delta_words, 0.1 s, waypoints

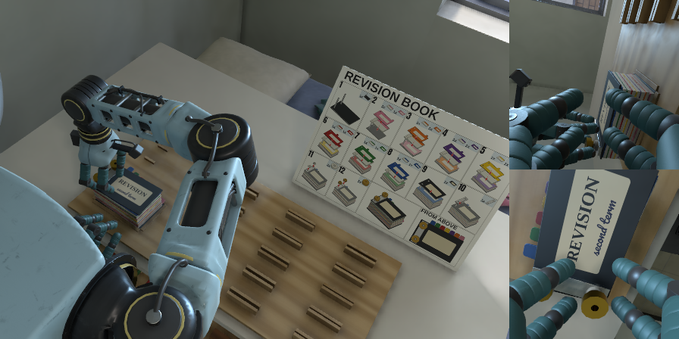R -239 806 625, 0 100 -1, -23 -1 -97, 29, tips 19 -23 131, 19 22 131, -19 23 131, -19 -23 131. L -212 792 491, 53 10 85, 10 98 -18, 17, tips 19 17 131, 19 -16 131, -19 -16 131, -19 16 131. Base. Camera 897, 7 77 64, 100 -9 0

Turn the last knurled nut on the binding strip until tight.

R right 0 tipaway 0 close 10t500505500i500495500m500495500r500505500 L right 1 tipaway 1 open 1t500501499i500500500m500500500r500501499 B500500500
